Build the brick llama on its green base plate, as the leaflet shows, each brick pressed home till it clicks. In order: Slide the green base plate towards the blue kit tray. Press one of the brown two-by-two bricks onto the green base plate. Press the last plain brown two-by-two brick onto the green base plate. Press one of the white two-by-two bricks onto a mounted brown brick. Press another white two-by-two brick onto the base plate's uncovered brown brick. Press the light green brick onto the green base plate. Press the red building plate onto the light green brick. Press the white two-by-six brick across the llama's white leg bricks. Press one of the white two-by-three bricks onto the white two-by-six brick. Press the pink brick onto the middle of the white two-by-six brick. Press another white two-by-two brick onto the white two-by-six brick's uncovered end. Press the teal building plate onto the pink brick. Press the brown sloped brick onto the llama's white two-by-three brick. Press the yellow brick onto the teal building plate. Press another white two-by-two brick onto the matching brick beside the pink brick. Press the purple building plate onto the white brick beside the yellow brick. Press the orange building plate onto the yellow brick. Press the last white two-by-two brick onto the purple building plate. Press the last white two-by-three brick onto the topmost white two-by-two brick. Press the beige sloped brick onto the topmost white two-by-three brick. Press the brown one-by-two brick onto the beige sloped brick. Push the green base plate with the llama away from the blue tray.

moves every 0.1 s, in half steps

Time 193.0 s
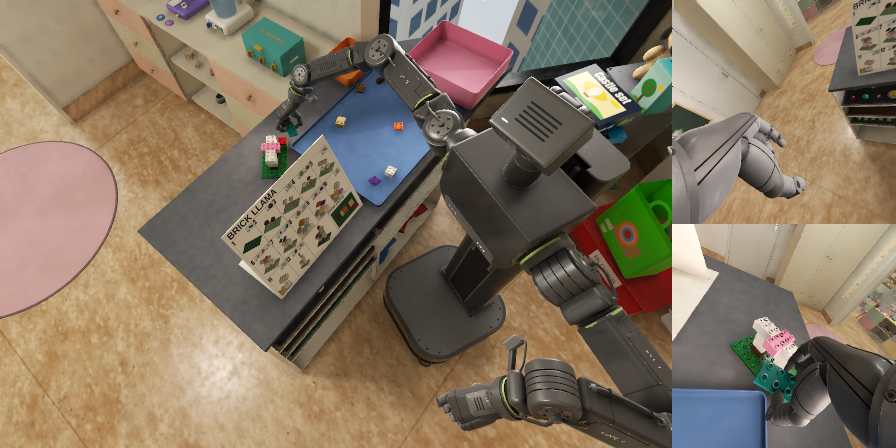C564 R444766475507598479404500470017t514519591i515558591m505538553r492536548l481535543e525691472 L545700253500600500598500521030t513490604i512431605m505463563r492466555l483468550e633686237

R440482528497600497500
R439482526497600497500
R438482522498600496500
R437482520498600494500
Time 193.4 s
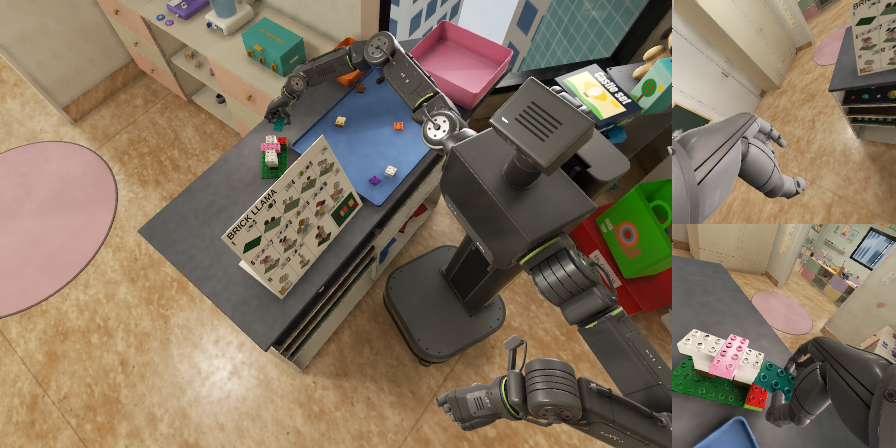C564 R433763479498597476404505528017t514519591i515558591m505538553r492536548l481535543e524689471 L545700253500600500598500521030t513490604i512431605m505463563r492466555l483468550e633686237

R437482516498598494500
R441484499498600494500
R451486477499600494500
R473490451501602493500
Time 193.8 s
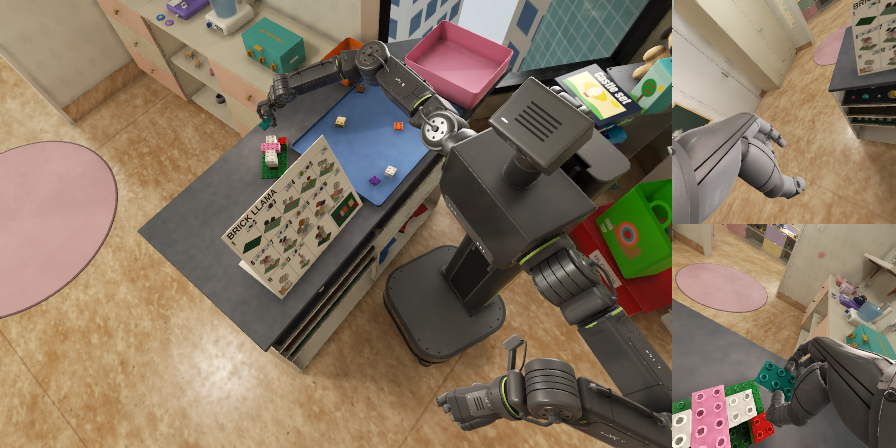C564 R424761478490597478435511575017t514519591i515558591m505538553r492536548l481535543e517693468 L545700253500600500598500521030t513490604i512431605m505463563r492466555l483468550e633686237

R496494430501600493500
R515502413501596493500e454526468
R524508407501586491500
R522520423501562493500
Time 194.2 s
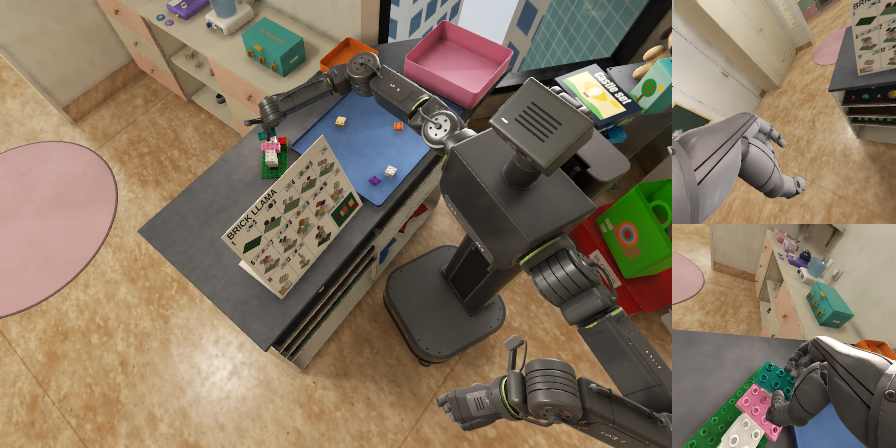C564 R425762464484598485483512598017t514519591i515558591m505538553r492536548l481535543e510697463 L545700253500600500598500521030t513490604i512431605m505463563r492466555l483468550e633687237

R517530447502536495500
R511534474
R506530489t500502499i500496499
R503522497t500500499i500497500m500499501r500499501l501499501
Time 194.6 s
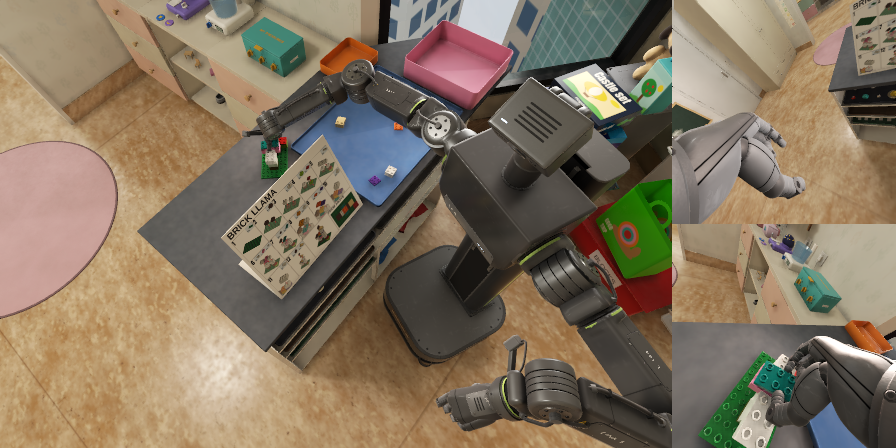C564 R427767460484598487493512599017t514519591i514558592m505538553r492536548l481535543e507700459 L545700253500600500598500521030t513490604i512431605m505463563r492466555l483468550e633687237

R504514498m500499502r500499502l501499502
R502508499m500499503
R502506499r500500502
hold
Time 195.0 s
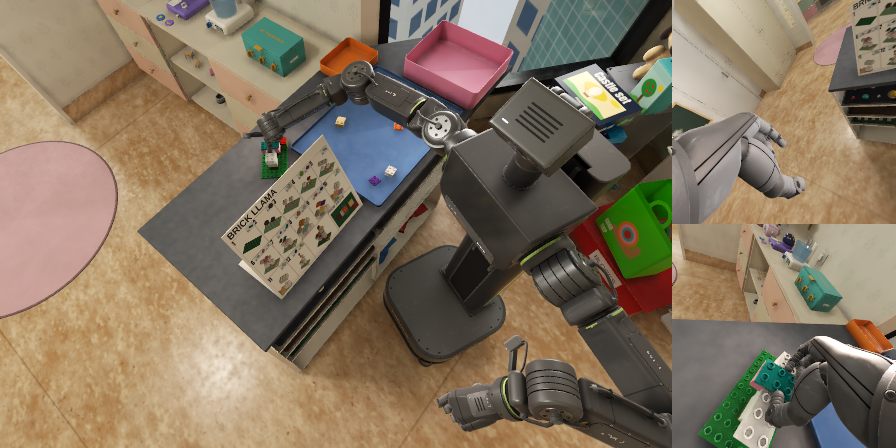C564 R427769460484598487493512599017t514518590i514558592m505537556r492535550l482534545e506701459 L545700253500600500598500521030t513490604i512431605m505463563r492466555l483468550e633687237

Rt499502499i500496499
hold
Rt499503499i501495498m500500499r500500499
Rm500501498r500500498l500500499
Rt500504499m500500498l500500498
Rm500500498r499500498
Rm500500498r499501498l500501499
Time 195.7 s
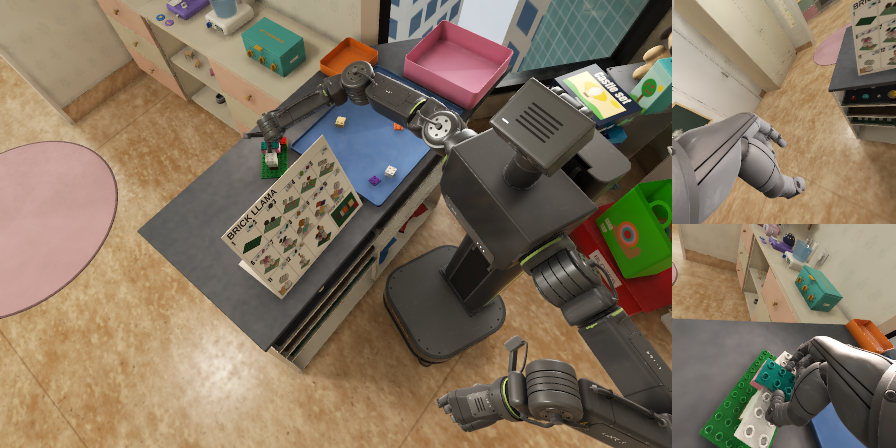C564 R427769459484598487493512599016t514519590i514558591m505537554r492535548l482534543e506701459 L545700253500600500598500521030t513490604i512431605m505463563r492466555l483468550e633687237

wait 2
R501500502
R501496502
R501496502496504500500
R502496504494508501500
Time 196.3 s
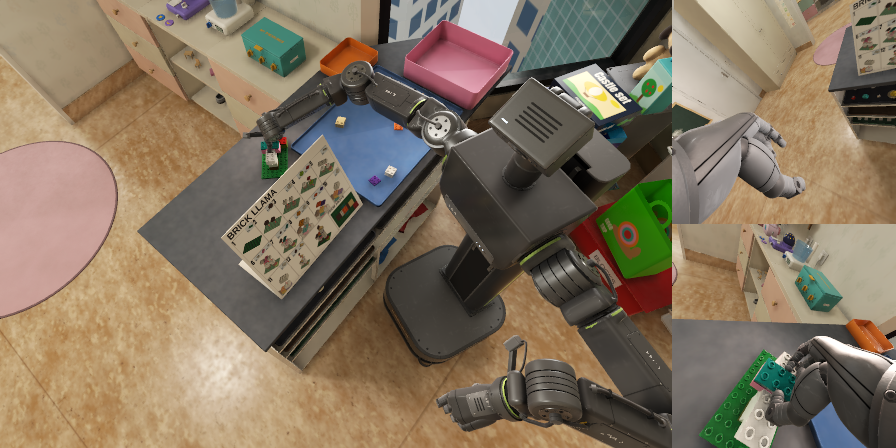C564 R427768459484598487494512599016t514519591i514558591m505537553r491536547l482535543e506701459 L545700253500600500598500521030t513490604i512431605m505463563r492466555l483468550e633687237

R501498502494508501500t499501499i501496500
R501500502t499500499i500497500m500500502r500499501l501499501
R502504499m500500503r500499502l501499502
R502510499r500499503
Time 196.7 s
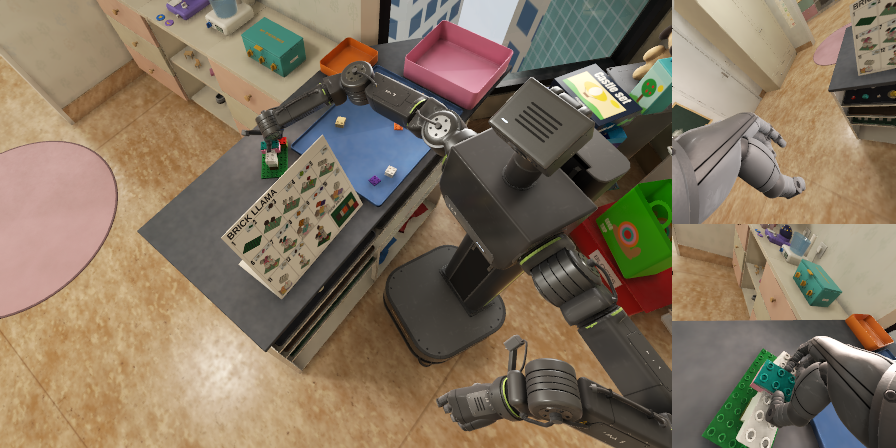C564 R426768460484597485497515599017t514518591i514558592m505537554r491535548l482535544e506701459 L545700253500600500598500521030t513490604i512431605m505463563r492466555l483468550e633687237

R502512499m500500502l500499502
R503514501
R503514501t500502499
R500516500i500497500
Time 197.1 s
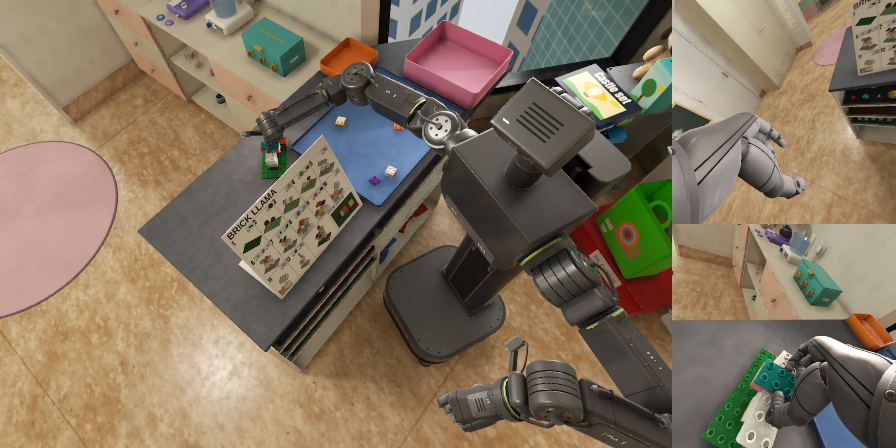C564 R427769460483597485497515599017t514518590i515557591m505537556r491535550l482534546e506702458 L545700253500600501598500521030t513490604i512431605m505463563r492466555l483468550e633687237

Rt499503499m500500499r500500499l500501499
Rt499504499i500496500
Rm500500498r500501498l501501498
Rt500504499m500500498r500501498
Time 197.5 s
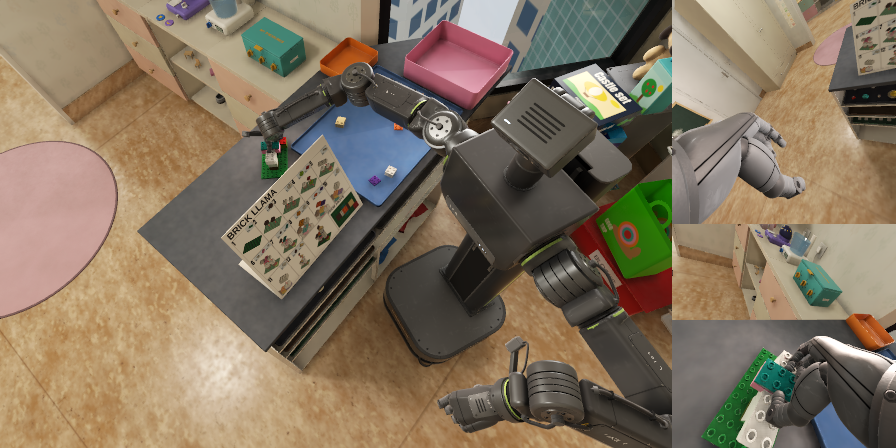C564 R426769459483597485497515599016t514518590i514557590m505537555r491535549l482535545e506702458 L545700253500600501598500521030t513490604i512431605m505463563r492466555l483468550e633687237

Rl500500498
Rm500501498r500501498
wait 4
R501506502t500502499i500498500
R501498502499500498500t500500499i500499500
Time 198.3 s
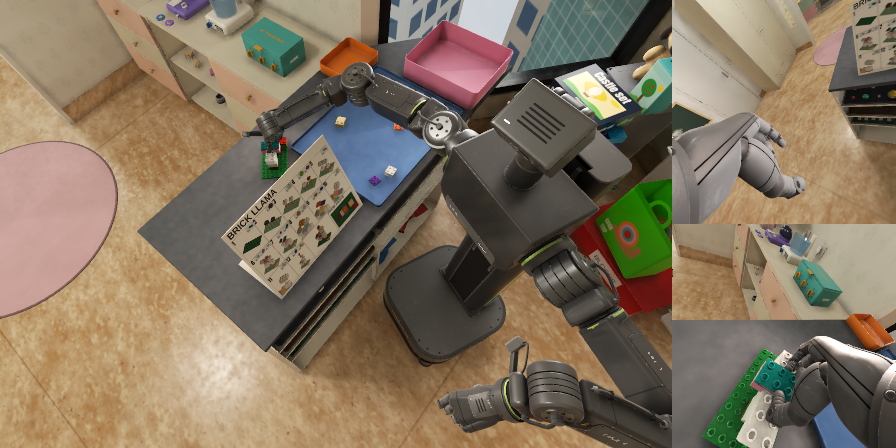C564 R427769459483597485497515599017t514519590i514558590m505538553r491537547l481535543e506702458 L545700253500600501598500521030t513490604i512431605m505463563r492466555l483468550e633687237

R501496502504500494500t500499500i500501500
R500494500510498487500t500498500i500502500
R503492497516498482500t500497500i500503500e471486473
R504488494519498479500t499497500i499503500e458460463
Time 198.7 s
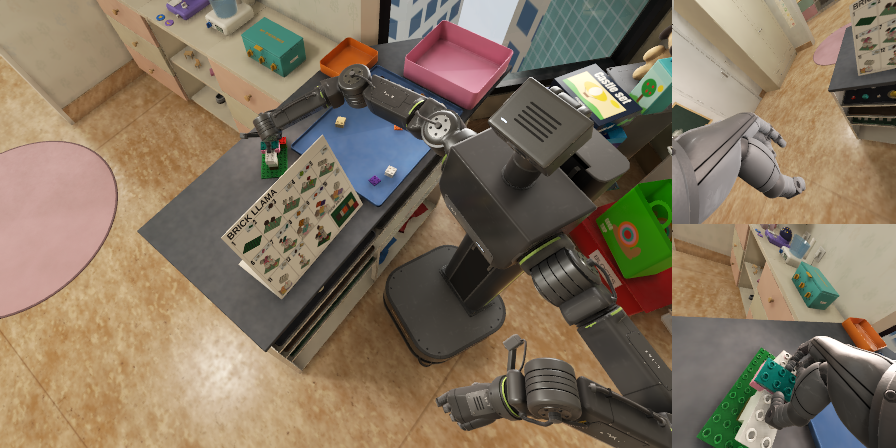C564 R427769460490599489497511599020t514517590i514559590m505538553r491537547l481535543e504702456 L545700253500600500598500521030t513490604i512431605m505463563r492466555l483468550e633687237

R505482496521498478500t499497500i499505500e454442459
R504480505519500483500e464454465
R505484507t500499500i500503500m500499503r500500501l501499502e481474480
Rm500500505r500498505l501499504e489486489
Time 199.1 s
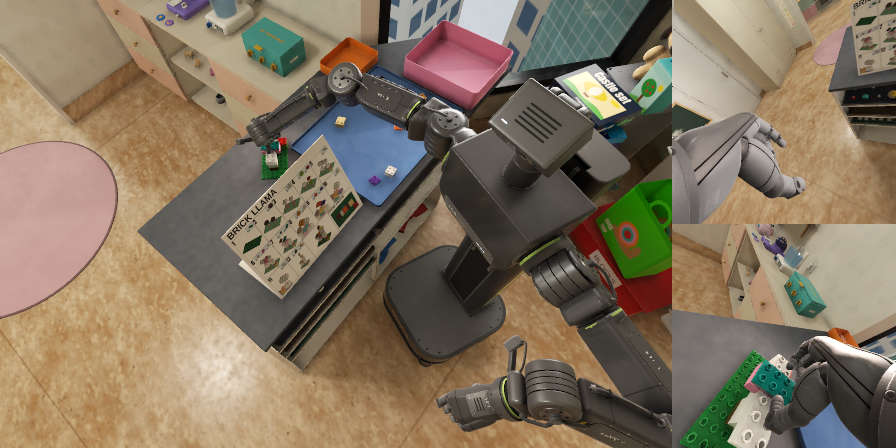C564 R427766459500600499497501600025t513514590i514564590m505538553r491537547l481534543e498694451 L545700253500600500598500521030t513490604i512431605m505463563r492466555l483468550e633687237

Ri500501501m500500505r500499503
Rm500500505r500498505
Rm500499504r500500503l500500501
Rm500499504l500500501
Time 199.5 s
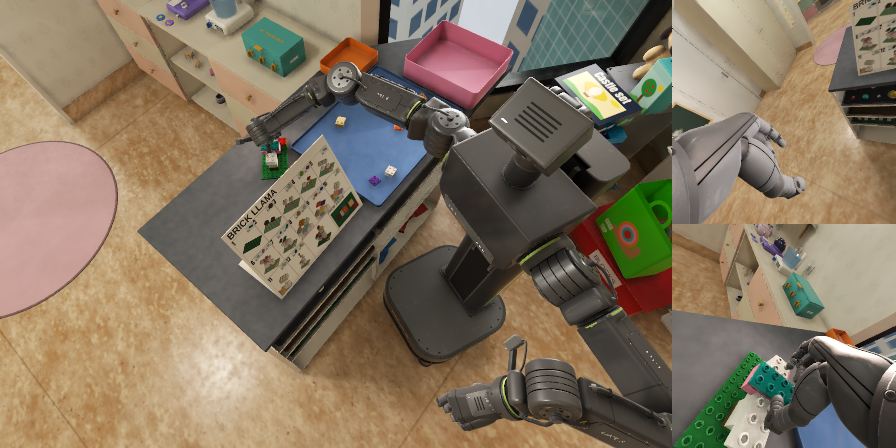C564 R427766460500600500497500600025t513514590i514565591m505537560r492534552l482533547e497693450 L545700253500600500598500521030t513490604i512431605m505463563r492466555l483468550e633687237

Rr500500502l500500501
Rl500500501
Rm500500501l500500501
Rr500500501l500500501
Rl500500501
Rr500499501l501500501
hold
Rl501500501
hold
Rt500503500i500496500
Rt501509500i501491500
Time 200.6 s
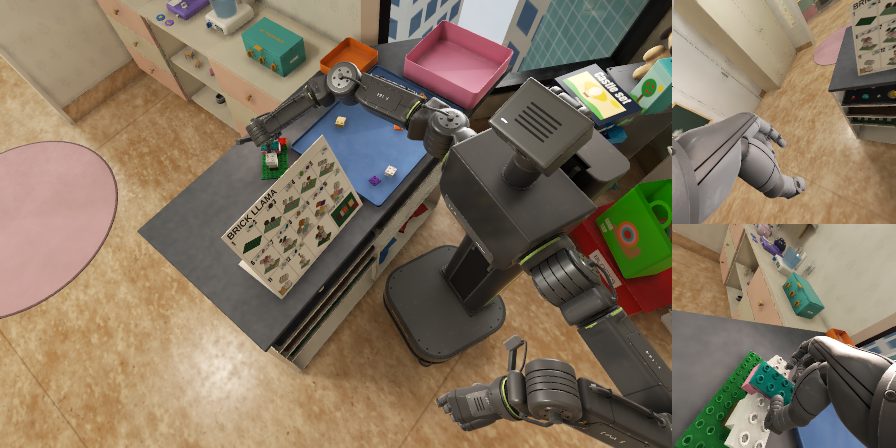C564 R427766460500600500497500600024t513514590i514564591m505537562r492534555l482533550e497693450 L545700253500600500598500521030t513490604i512431605m505463563r492466555l483468550e633687237

Rt501511500i501488500
Rt501509500i500495500
Rt501506500i501495500
Rt500496500i501498499m500500499
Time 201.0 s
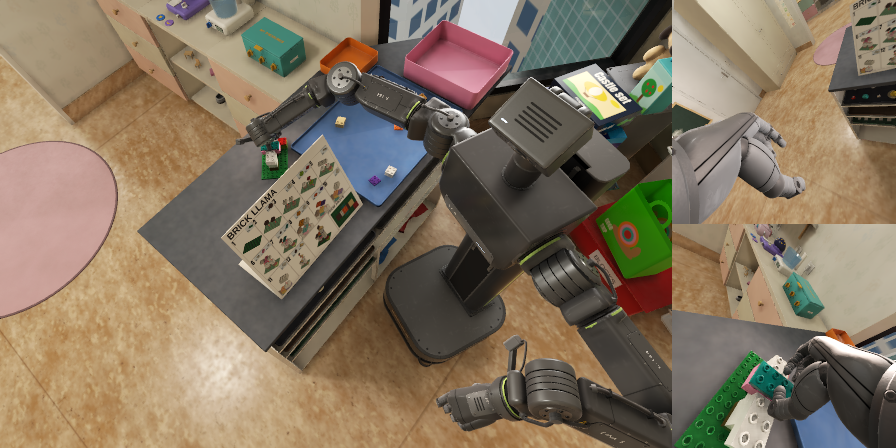C564 R427766460500600500497500600008t514525590i514555592m505537562r492534555l482533550e497693450 L545700253500600500598500521030t513490604i512431605m505463563r492466555l483468550e633687237

Rt500493500i500499500m500500499
Rt500499500i500499500m500500501
Rm500500501
hold
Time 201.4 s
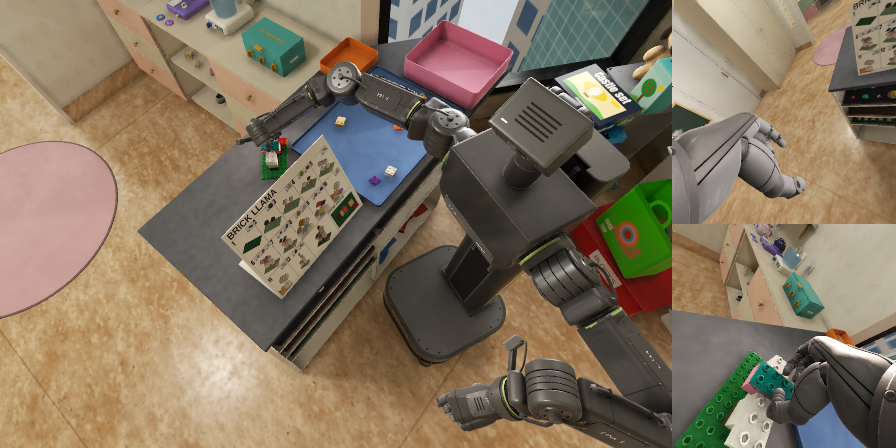C564 R427766460500600500497500600010t514522591i515553592m505537563r492534555l482533550e497693450 L545700253500600500598500521030t513490604i512431605m505463563r492466555l483468550e633687237

Rt500503500
Rt500501499i500497499m500500499r500500499
Rt500502500i499500500m500500499r500501500
Rt500502499i500498499
R503500501t500501500i500501500m500500501
R503504501m500500501
R503506501i500501501
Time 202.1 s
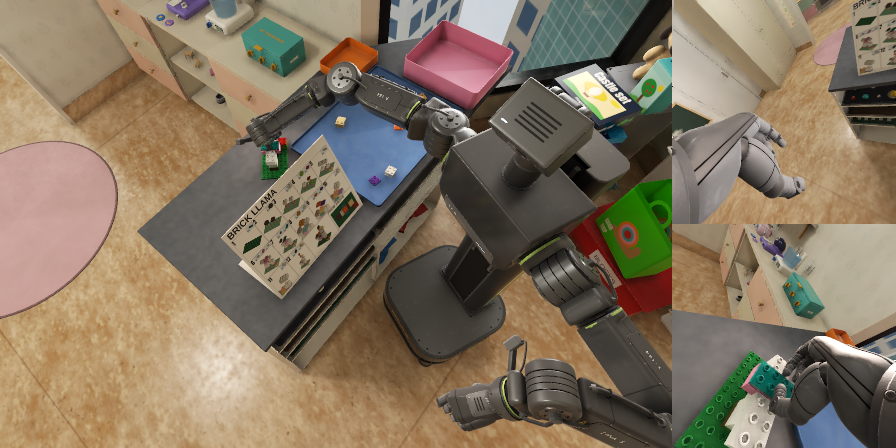C564 R427767460500600500497500600006t514526590i515552591m505536562r492534555l482533550e497694450 L545700253500600500598500521030t513490604i512431605m505463563r492466555l483468550e633687237

R502508499r500499500
R502510499
R503518501t500499501
R503524501
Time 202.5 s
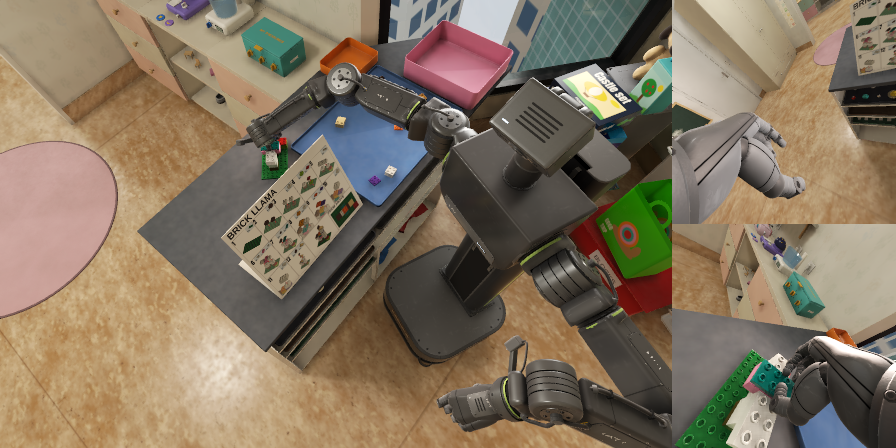C564 R427767460500600500497500600005t515528588i515553591m505537563r492533556l482533550e497694450 L545700253500600500598500521030t513490604i512431605m505463563r492466555l483468550e633687237

R503528501
R502530504
R502528504t499497504i499501501
R502526504t500499503i500498500m500500499r500500499
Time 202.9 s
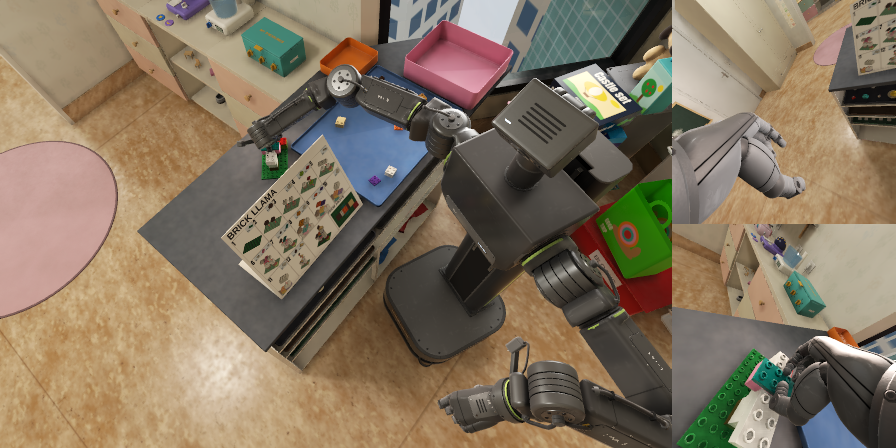C564 R428768459499600500497500600004t515528586i515553590m505537563r492533556l482533550e496695449 L546700252500600501598500521030t513490604i512431605m505463563r492466555l483468550e633686237

R502526504t500501502i501495499m500500497r500500497l500500498
R502522504
R502512504m500500497
R502500504i500496500m500500497r500500498l501500498
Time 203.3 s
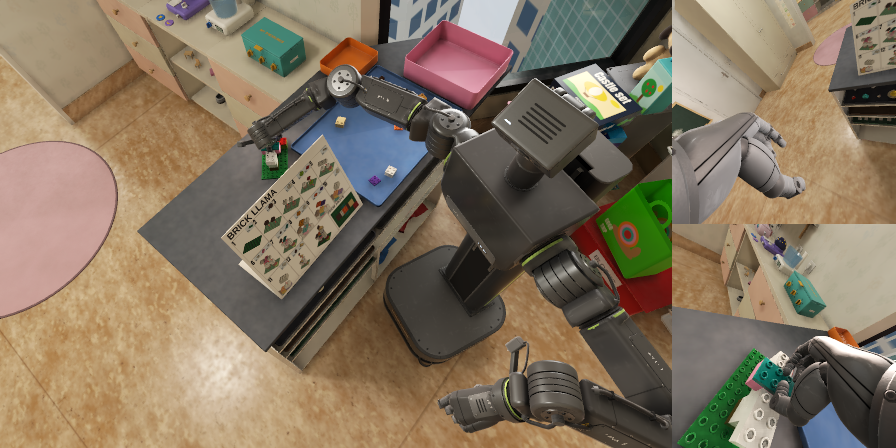C564 R427769459499600500497500600003t515529586i516551590m505537559r492533553l482533548e497695449 L545700253500600501598500521030t513490604i512431605m505463563r492466555l483468550e633686237

R502484506
R502474506
R503476503t500501502m500500497r500500498l500500498
Rt499497502i499504501m500500505r500500502l500500502
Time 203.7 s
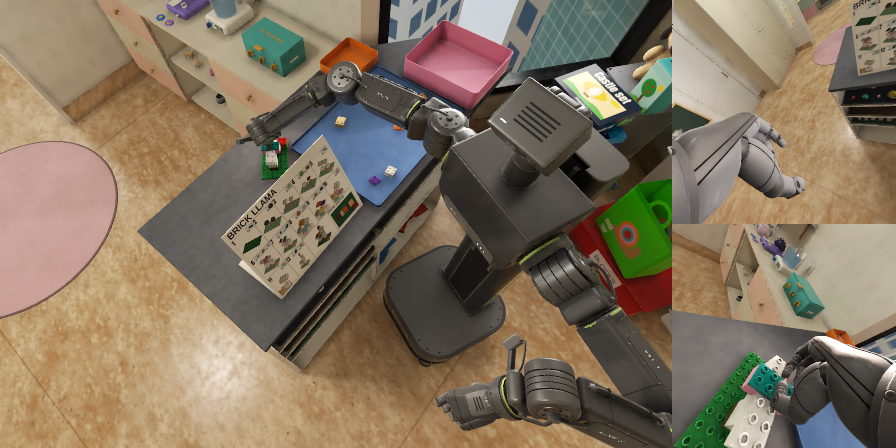C564 R427766460500600500497500600001t515529589i516549590m505537556r492533551l482533546e498694451 L545700253500600500598500521030t513490604i512431605m505463563r492466555l483468550e633687237

R504492498i499504502
hold
Rr500500502
Rl500500501
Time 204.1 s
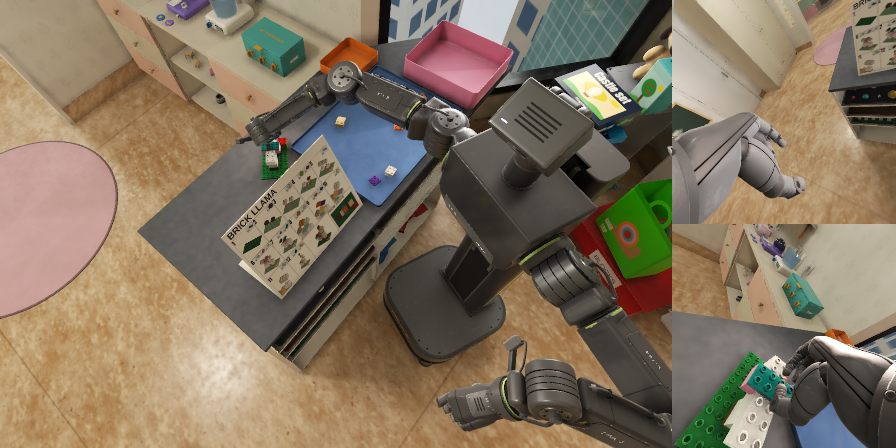C564 R427765460500600500497500600006t514526590i515553592m505536562r492533554l482533548e498693451 L545700253500600500598500521030t513490604i512431605m505463563r492466555l483468550e633687237

R502486499t500495501i500504500l500500501e497486499
R502462499t500491502i499508500r500501501l500500501e499462498 Le500500500
R502450499e499452498 Le500500500
R503460501t499496500e502464499
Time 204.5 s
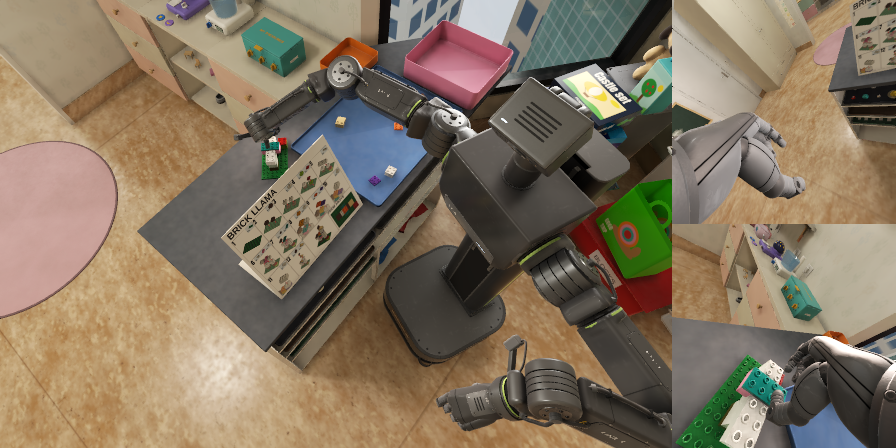C564 R427760460500600500497500600017t514518592i514560592m505537562r492534555l482533549e498689451 L545700253500600500598500521030t513490604i512431605m505463563r492466555l483468550e633687237

Rt500499499l500499501
hold
hold
hold
hold
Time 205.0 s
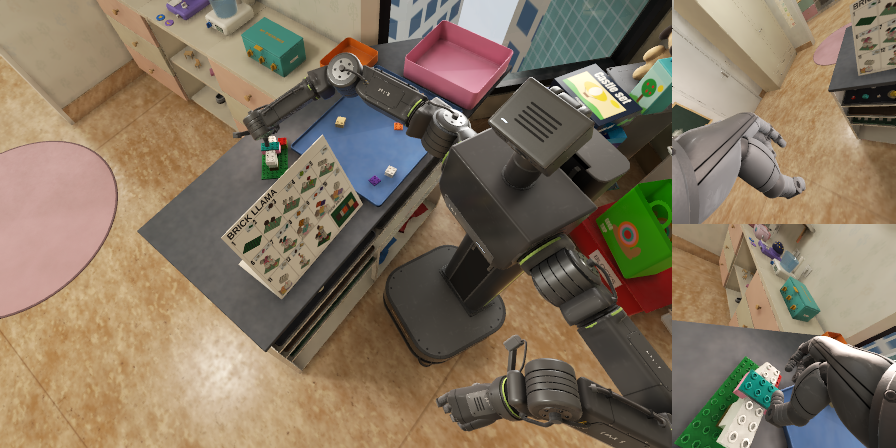C564 R427758460500600500497500600018t514518591i514561592m505537562r492534555l482532550e498687451 L545700253500600500598500521030t513490604i512431605m505463563r492466555l483468550e633687237

Rt500498503i500502504m500500503
Rt500492509i501511510m499503517
Rt500481513i503521512m498519534
Rt501475510i505523508m499540539
Rt500479504i505516503m501543526
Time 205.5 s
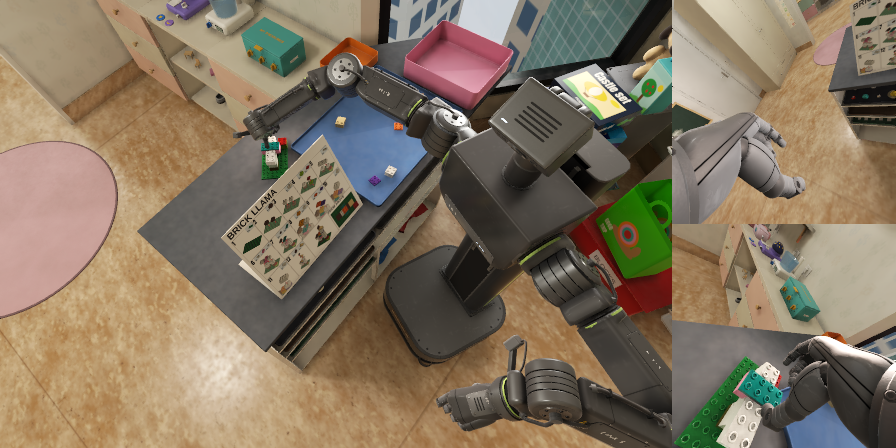C564 R427758460500600500497500600053t514501604i516581605m504552596r492534555l482532550e498687451 L545700253500600500598500521030t513490604i512431605m505463563r492466555l483468550e633687237

Rt498488500i504507500m502537510
Ri502502500m501520501
Rm500510499
Ri500501500
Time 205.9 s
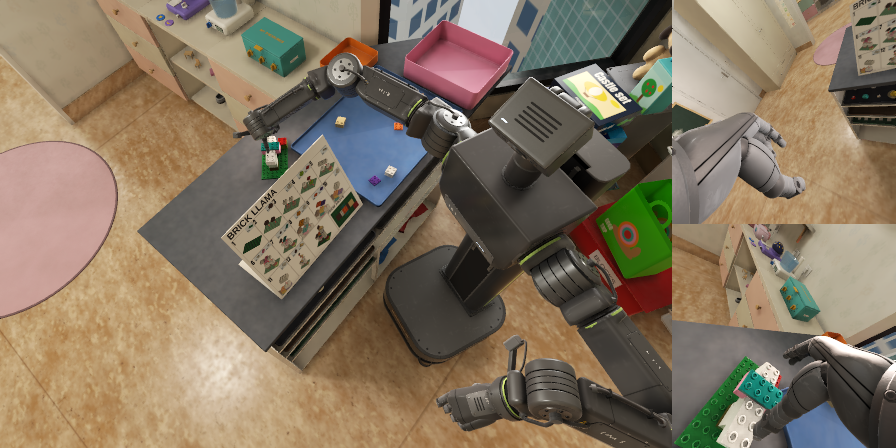C564 R427758460500600500497500600081t513490603i520589604m505589606r492534555l482532550e498687451 L545700253500600500598500521030t513490604i512431605m505463563r492466555l483468550e633687237

B500501492
B500502476
B500503458
B500504445
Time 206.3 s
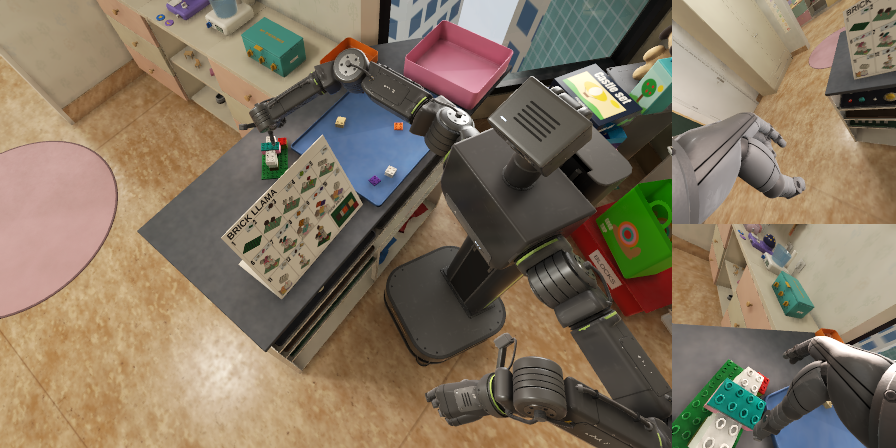C564 R435758470500600500504500600081t513490603i520588605m505590605r492534555l482532550e504687456 L538700256500600500599500514030t513490604i512431605m505463563r492466555l483468550e625687234

B500505437
B500505435
B500504439
B500503448
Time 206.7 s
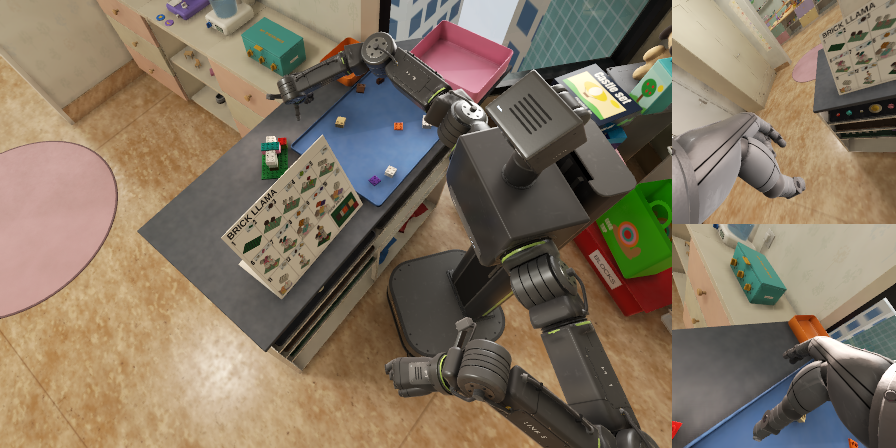C564 R458758496500600500522500598081t512490603i520588605m505590605r492534555l482532550e524687470 L520700267500600500600500496030t513490604i512431605m505463563r492466555l483468550e602687229

B500503462
B500502481
hold
hold
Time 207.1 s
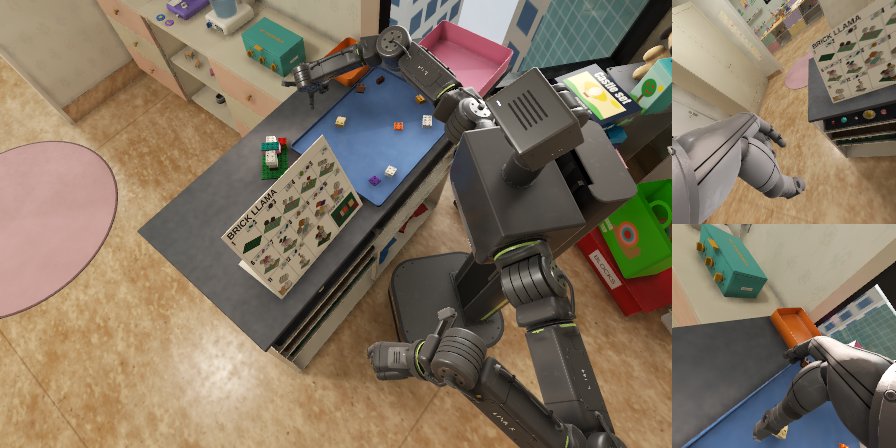C564 R468758505500600500529500596081t512490603i520588605m505590605r492534555l482532550e532687474 L514700272500600500599500489030t513490604i512431605m505463563r492466555l483468550e593687228

hold
hold
R513502510500492500500t500504501i500499500m500498500
R526506521500482500500t500511501i500493501m500493500
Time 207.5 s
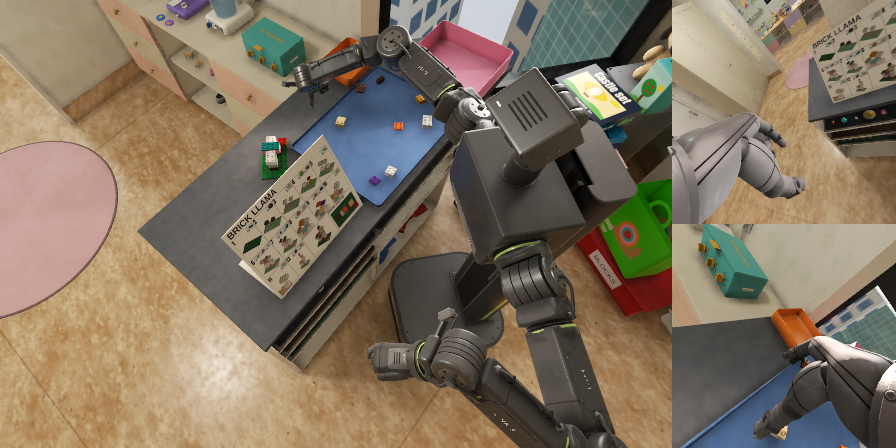C564 R468759505500600500527500596081t513492604i520586605m505589605r492534555l482532550e532687474 L514700272500600500599500489030t513490604i512431605m505463563r492466555l483468550e593687228

R548514541500462500500t500515501i500488500m500487500
R565518555500444500500t500513500m500487500
R572520563498428501500t500511500m500488500
R573520565499418503500t500506500i500494499m500488500e640542543
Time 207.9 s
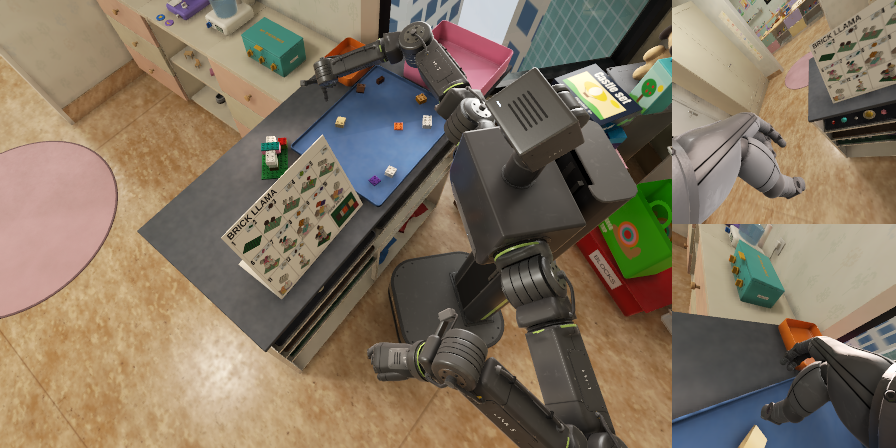C564 R478762514501600499494501600054t513507604i520575605m505574605r492534555l482532550e548691482 L514700272500600500599500489030t513490604i512431605m505463563r492466555l483468550e593687228

R572520563501414502500t500506500m500495500e634534530
R570518562502412504500i500494500m500495500
R569516560501412502500t500501500i500499500m501500500
R566514559501410502500t500505500i500498500m500497500r500500499l500501499
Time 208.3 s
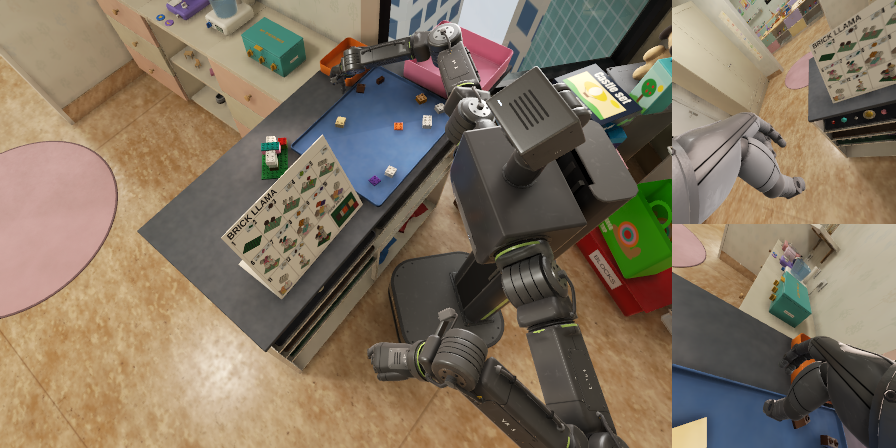C564 R490766524501600499445502584045t513511605i520570605m505568605r492534555l482532550e569696486 L514700272500600500599500489030t513490604i512431605m505463563r492466555l483468550e593686228

R566516559501414502500t500501500i500498500m500499500r499500500l500501500
R568516562502418504500t500503500m500498500
R570516568502422504500t500499500i500498500r500500501
R572516572502426504500
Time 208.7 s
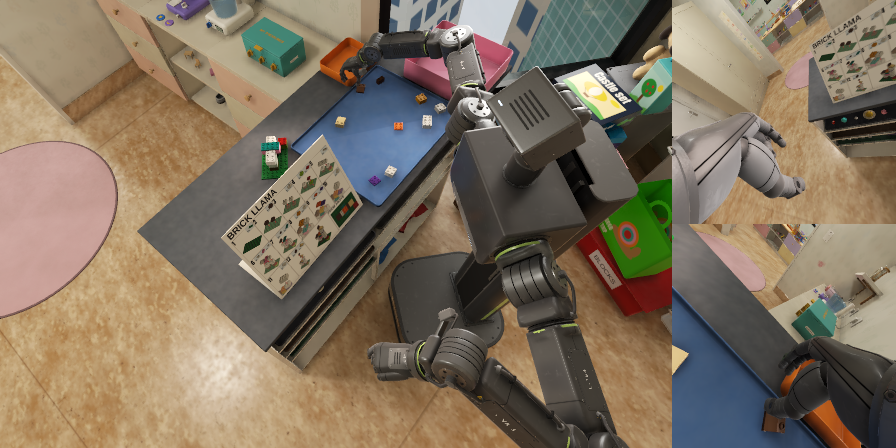C564 R501769535502600499413502549041t513513605i520567605m505566605r491534555l482533550e578697485 L514700272500600500599500489030t513490604i512431605m505463563r492466555l483468550e593686228

R562514563502438504500l500499500
R547512545502454504500t500499500e486550493
R531508526502472504500m500501500e489536494
Re494522496
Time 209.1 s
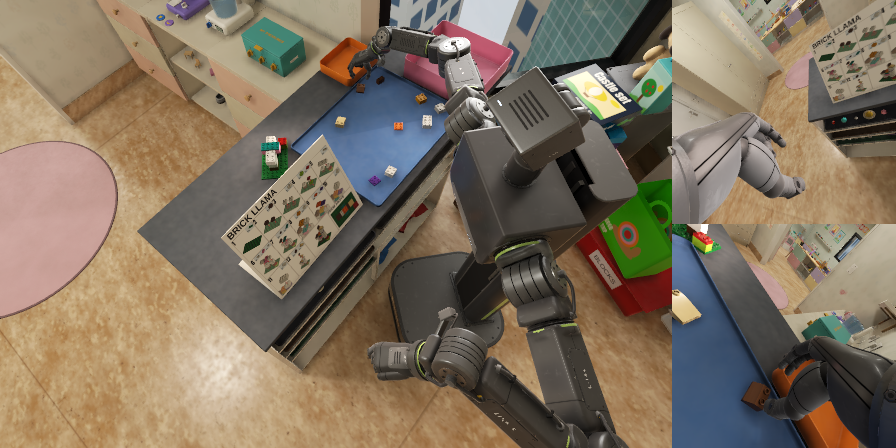C564 R509771543500600499403500525042t513512605i520567605m505566605r492534556l482532550e577706484 L514700272500600500599500489030t513490604i512431605m505463563r492466555l483468550e593687228

hold
hold
hold
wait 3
R499524498502500499500
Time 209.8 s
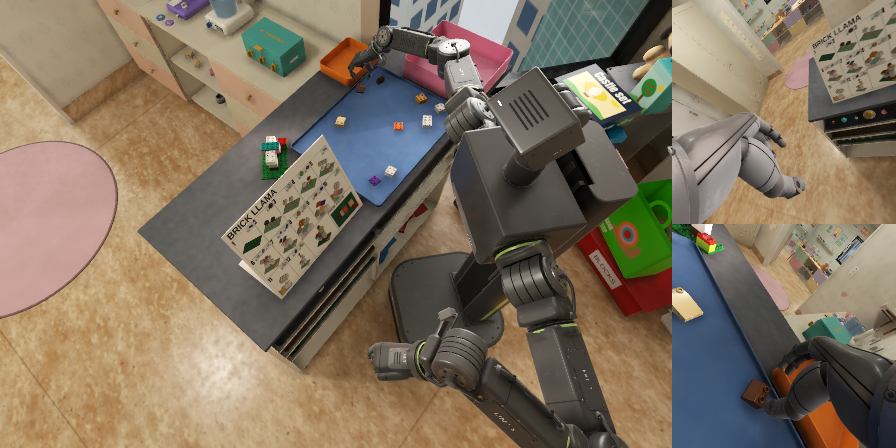C564 R509771543500600500403500524042t513512605i520567605m505567605r492534556l482532550e576707484 L514700272500600500599500489030t513490604i512431605m505463563r492466555l483468550e593686228

R500548500
R502560499e479548487
R504556500e483556481
R506540498e489550485
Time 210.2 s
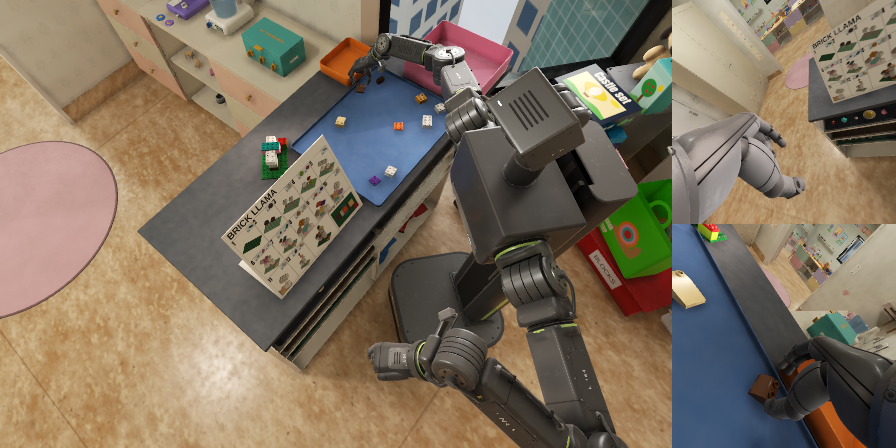C564 R509780543500600500403500524042t513512605i520567605m506567605r492534556l482532550e573713483 L514700272500600500599500489030t513490604i512431605m505463563r492466555l483468550e593686228

R505524496
R513510495
R519504494
R519502494e520512496
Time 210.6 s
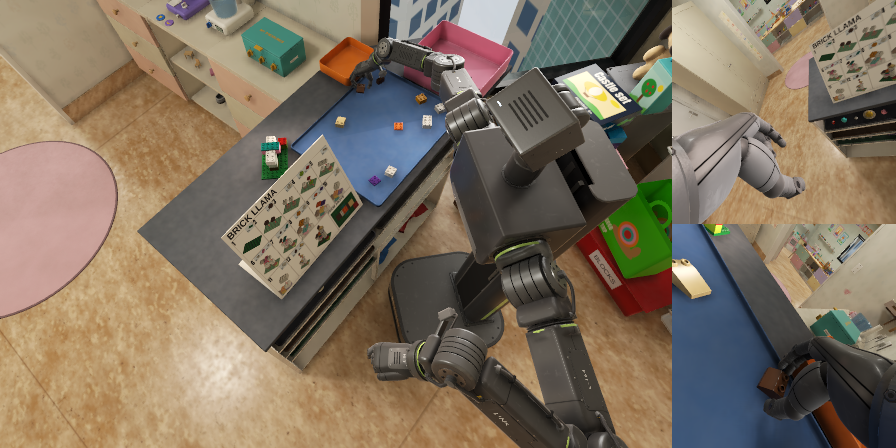C564 R511783542500600500403500524042t513512605i520567605m505567605r492534556l482532550e574717481 L514700272500600500599500489030t513490604i512431605m505463563r492466555l483468550e593687228

R512502497e510514493
R506508498e499518492
R502514499e492516492
Re493512494
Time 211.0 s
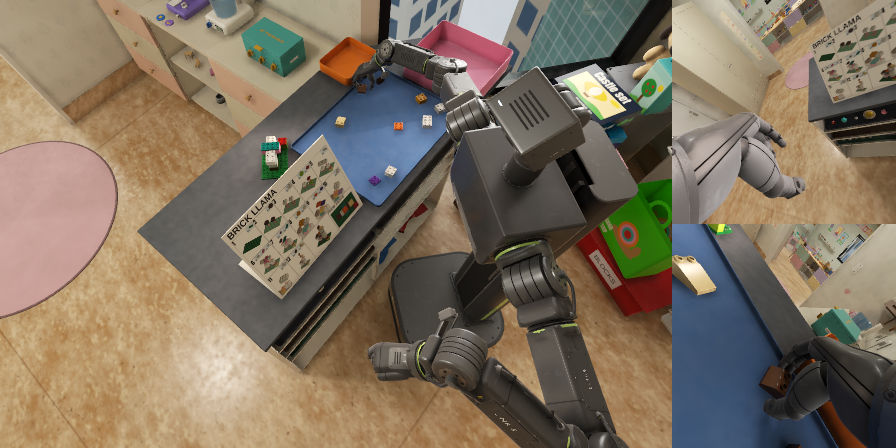C564 R512785542500600500403500524042t513512605i520567605m505567605r492534556l482532550e575719480 L514700272500600500599500489030t513490604i512431605m505463563r492466555l483468550e593686228

hold
hold
hold
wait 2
Rt500505500i500495500m500496500
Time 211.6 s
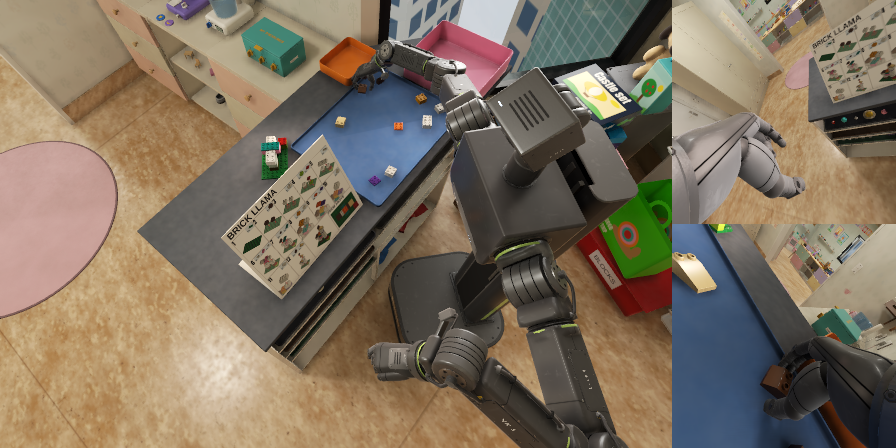C564 R512785542500600500403500524042t513512605i520567605m506566605r492534556l482532550e575720480 L514700272500600500599500489030t513490604i512431605m505463563r492466555l483468550e593686228

hold
R502500499m500495500
Rt500504500i500495500m500496500
Rt500504500m500496500
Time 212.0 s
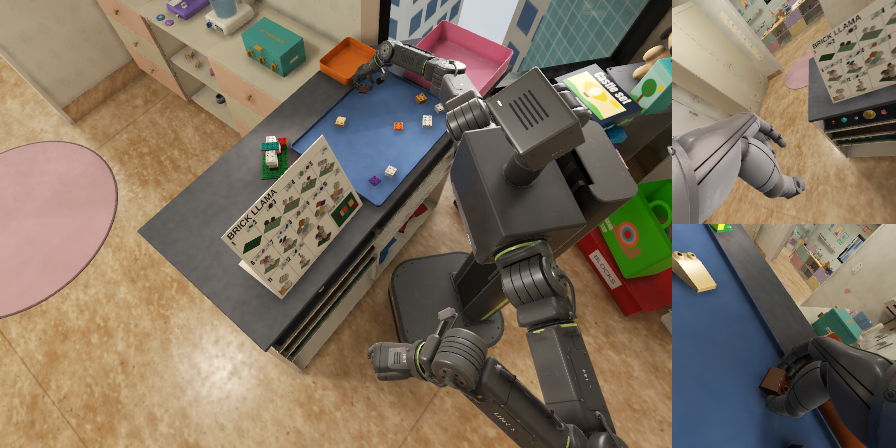C564 R512785542500600500403500524032t513517605i520562605m506561605r492534556l482532550e575720480 L514700272500600500599500489030t513490604i512431605m505463563r492466555l483468550e593686228

Rt500504500i500496500m500496500
Rt500499500i500501500m500495500
Rt500508498i500497499m500497499r500500499l501500499
Rt501517496i499493499m499494498r500500497l501500498
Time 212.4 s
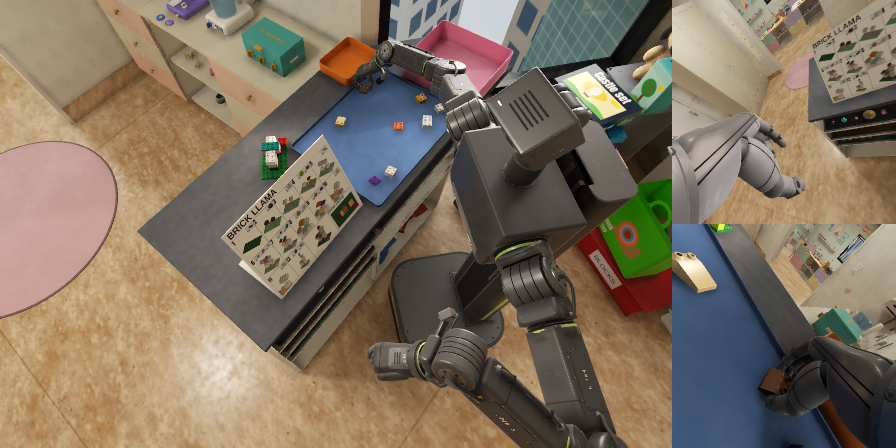C564 R512785542500600500403500524029t513517605i520560605m506558605r492534556l482532550e575720480 L514700272500600500599500489030t513490604i512431605m505463563r492466555l483468550e593686228

Rt502525492i499489497m499492496
Rt502522493m499490496l501500498
Rt502522493i499488497m500489496r500500498l501500498
Rr500500498
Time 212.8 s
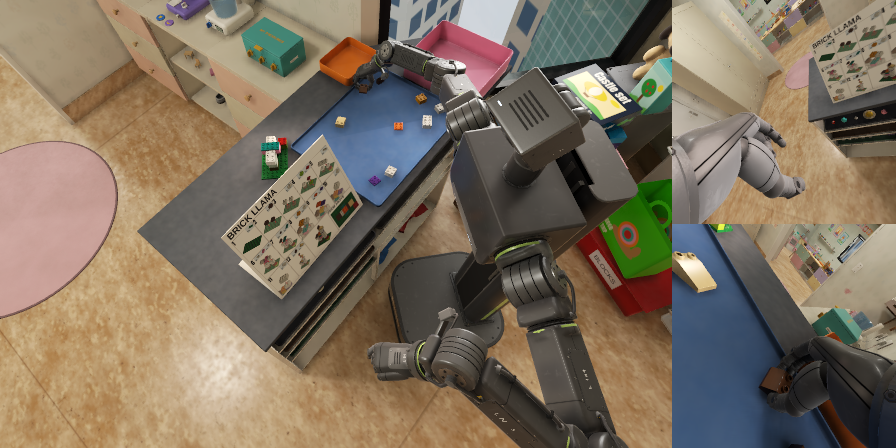C564 R512785542500600500403500524026t513520604i520559605m505559605r492534553l483532548e575720480 L514700272500600500599500489030t513490604i512431605m505463563r492466555l483468550e593686228

Rr500500498l500500498
Rr500500498l500500498
hold
Rr500500498l500501498
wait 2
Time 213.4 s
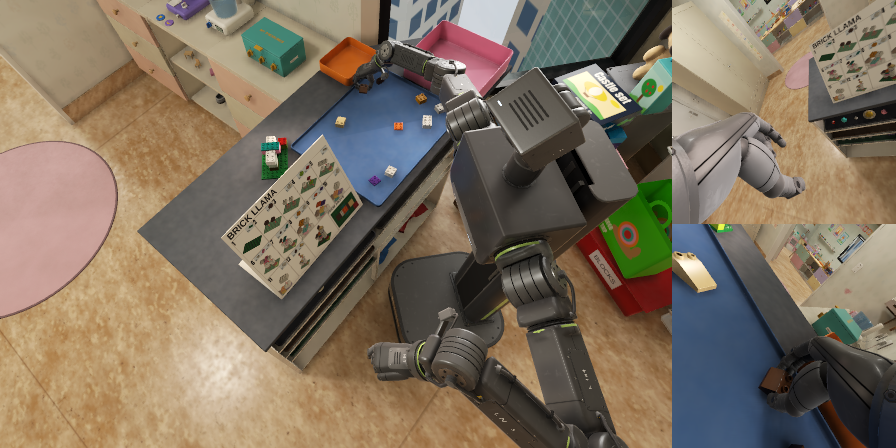C564 R512785542500600500403500524026t513520604i520559605m506559605r492534549l482533544e575720480 L514700272500600500599500489030t513490604i512431605m505463563r492466555l483468550e593686228

R501482497r500501498l500501499
R498460496e519492503
R489426485500498500500e535480507
R473402468
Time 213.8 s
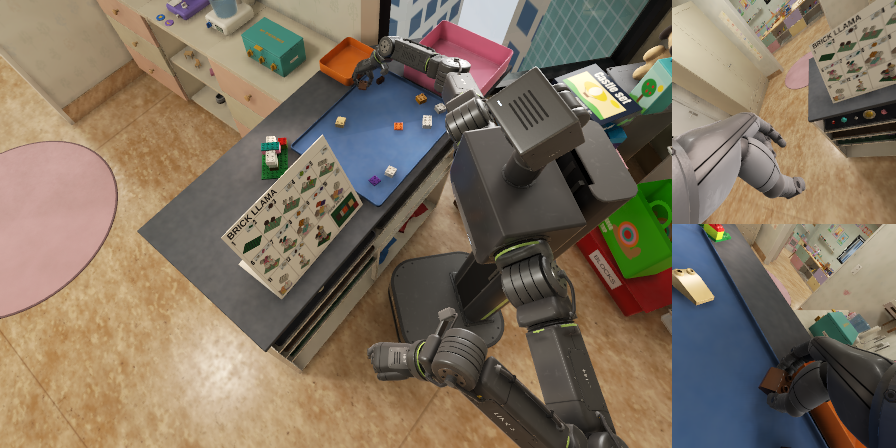C564 R511778541500600500403500524026t513520604i520559605m506559605r492535548l482534543e577719480 L514700272500600500599500489030t513490604i512431605m505463563r492466555l483468550e593686228

R447406438500494500500r499501499l500501499
R423426411500492500500
R404452391500490500500
R396468383498490501500
